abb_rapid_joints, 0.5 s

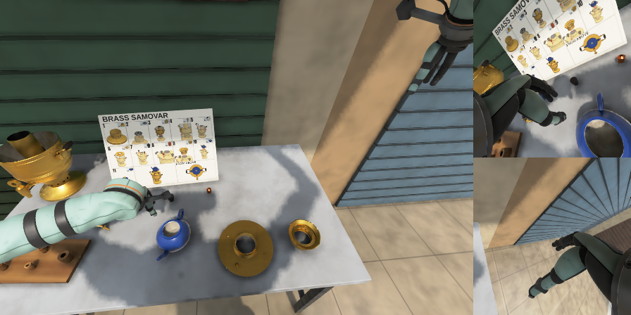R joints 130 87 -99 90 -143 123 -142, 520 -441 480, 1 0 -100, 50 -87 0, 81, tips 13 -10 103, 18 89 104, 3 90 105. L joints 56 58 -59 115 65 -100 128, 513 206 119, 2 -13 -99, -89 -45 4, 32, tips 13 -17 104, 20 -62 105, 5 -61 105. Torso joints 219. Base. Camera 163 -10 629, 73 -9 -67, -10 -99 2
T_ROB_R: MoveAbsJ [130.1,87.4,-99.2,89.8,-143.5,122.7,-141.9], vmax, fine, tool0;
T_ROB_R: g_MoveTo 80.6;
T_ROB_R: Set_thumb [12.6,-10.4,103.3];
T_ROB_R: Set_index [17.8,89.0,104.3];
T_ROB_R: Set_middle [3.4,89.6,105.3];
T_ROB_L: MoveAbsJ [56.1,58.4,-58.9,115.2,64.6,-99.5,128.2], vmax, fine, tool0;
T_ROB_L: g_MoveTo 31.9;
T_ROB_L: Set_thumb [12.6,-17.2,104.3];
T_ROB_L: Set_index [19.8,-62.1,105.5];
T_ROB_L: Set_middle [4.9,-61.4,105.2];
Set_torso [219.4];
Set_base [0.0,0.0,0.0];

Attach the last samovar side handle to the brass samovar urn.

T_ROB_L: MoveAbsJ [51.4,64.9,-54.6,104.3,68.5,-98.6,137.2], vmax, fine, tool0;
T_ROB_L: g_MoveTo 32.1;
T_ROB_L: Set_thumb [12.2,-17.3,104.3];
T_ROB_L: Set_index [19.8,-61.5,104.7];
Set_base [0.1,0.1,0.0];
